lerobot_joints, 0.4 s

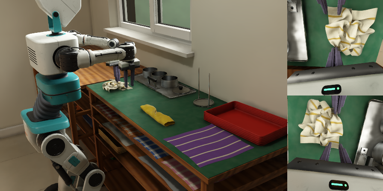R joints 87 -1 -96 62 -86 75 -27, 515 80 25, 0 16 -99, 100 -3 0, 32. L joints 85 44 -93 90 88 -80 -35, 505 223 14, 0 -6 -100, -99 -16 1, 2. Torso joints 309. Base. Camera -401 -1705 702, 46 81 -35, 86 -51 -5
{"right_j1.pos": 86.9, "right_j2.pos": -0.8, "right_j3.pos": -95.8, "right_j4.pos": 61.6, "right_j5.pos": -85.9, "right_j6.pos": 75.3, "right_j7.pos": -26.6, "right_grip.pos": 25, "left_j1.pos": 84.7, "left_j2.pos": 44.0, "left_j3.pos": -93.3, "left_j4.pos": 90.5, "left_j5.pos": 88.4, "left_j6.pos": -80.4, "left_j7.pos": -34.5, "left_grip.pos": 2, "t1.pos": 309.0, "forward.pos": 0.0, "left.pos": 0.0, "turn_left.pos": 0.0}

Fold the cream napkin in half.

{"right_j1.pos": 87.3, "right_j2.pos": -3.9, "right_j3.pos": -97.0, "right_j4.pos": 58.0, "right_j5.pos": -86.0, "right_j6.pos": 77.8, "right_j7.pos": -26.6, "right_grip.pos": 25, "left_j1.pos": 83.8, "left_j2.pos": 46.5, "left_j3.pos": -91.8, "left_j4.pos": 91.1, "left_j5.pos": 90.3, "left_j6.pos": -78.4, "left_j7.pos": -37.8, "left_grip.pos": 0, "t1.pos": 309.1, "forward.pos": 0.1, "left.pos": 0.0, "turn_left.pos": 0.0}
